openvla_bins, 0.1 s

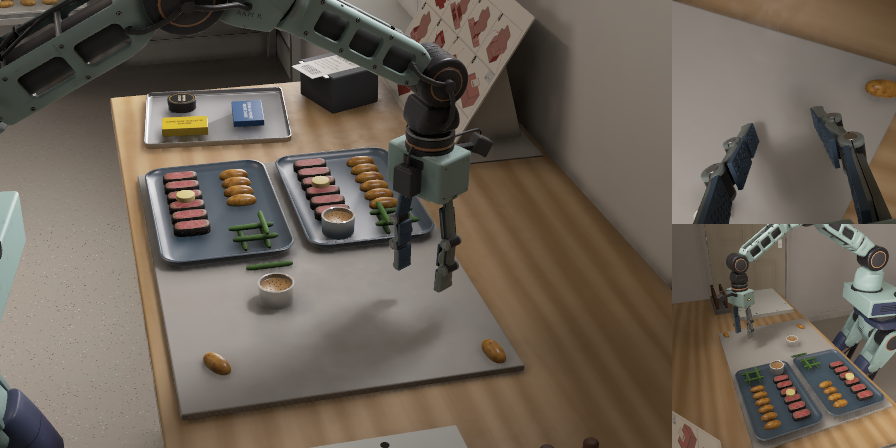R 119 56 1537, -1 86 50, 69 37 -62, 64. Base. Camera 894, 0 -87 -50

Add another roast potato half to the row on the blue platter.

141 136 116 128 139 134 117 128 128 128
